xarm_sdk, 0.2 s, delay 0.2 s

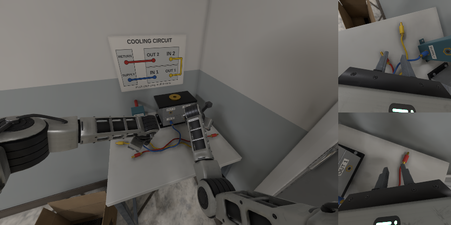R 556 -338 80, 29 -55 -79, -81 -58 11, 33. L 536 35 81, 42 35 -84, 83 -52 20, 34. Base. Head -15 36. Camera 125 -23 541, 78 -21 -59, -26 -97 0
right.set_servo_cartesian([555.7, -338.3, 79.9, 172.0, -37.5, -49.3])
right.set_gripper_position(259)
left.set_servo_cartesian([535.9, 35.4, 80.8, 166.6, -30.4, 64.5])
left.set_gripper_position(266)
base.move(0.0, 0.0, 0.0)
head.move(-14.9, 36.0)

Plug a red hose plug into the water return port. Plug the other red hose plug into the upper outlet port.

right.set_servo_cartesian([541.4, -374.2, 77.8, 180.1, -37.1, -69.8])
left.set_servo_cartesian([518.9, 42.9, 77.0, 168.8, -31.5, 78.9])
base.move(-0.1, 0.0, 0.0)
head.move(-15.0, 36.0)
